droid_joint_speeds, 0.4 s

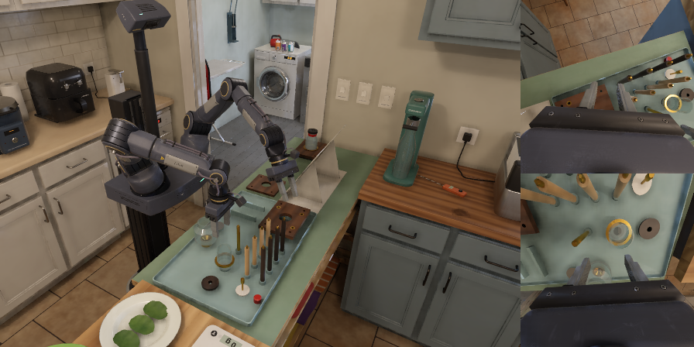R joints 29 39 39 89 -47 69 23, 513 -260 1015, 0 1 -100, 5 -100 -1, 63. L joints -28 56 -3 59 -22 44 11, 675 -54 1085, 47 -19 -86, -38 -92 0, 36. Torso joints 587. Base. Camera 1094 -1046 1817, -41 75 -51, 87 49 2

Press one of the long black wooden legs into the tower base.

[0.00, 0.00, 0.00, 0.00, 0.00, 0.00, 0.00, 0.42, -0.04, 0.43, 0.15, -0.62, 0.04, 0.20, -0.24, 0.67, 0.000, 0.000, 0.000, 0.000]
